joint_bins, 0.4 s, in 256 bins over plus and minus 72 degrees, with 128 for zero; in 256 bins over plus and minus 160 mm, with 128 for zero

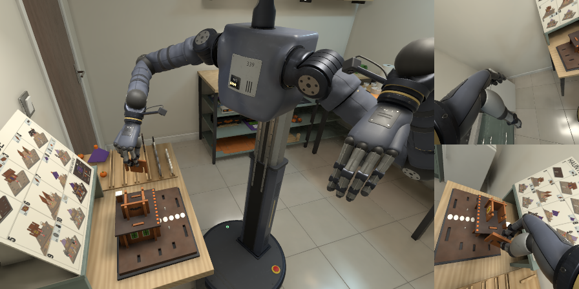R joints 45 63 -68 123 48 -50 26, 449 -190 204, 0 0 -100, 80 60 0, 2, tips 15 37 124, 24 53 126, 6 55 125, -10 42 56, -22 41 52. L joints -22 56 73 139 86 -109 18, 288 426 448, 0 0 -100, -100 0 0, 96, tips 15 12 123, 21 -106 124, 4 -106 125, -13 -107 122, -28 -104 102. Torso joints 898. Base. Camera 720 514 731, -58 -61 -54, -73 68 3

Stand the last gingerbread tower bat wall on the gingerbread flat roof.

149 103 123 106 161 121 84 2 128 128 128 128 128 128 128 128 128 128 128 128 128 128 128 128 128 128 128 128 128 128 255 128 128 128 128 128 128 128 128 128 128 128 128 128 128 128 128 128 128 128
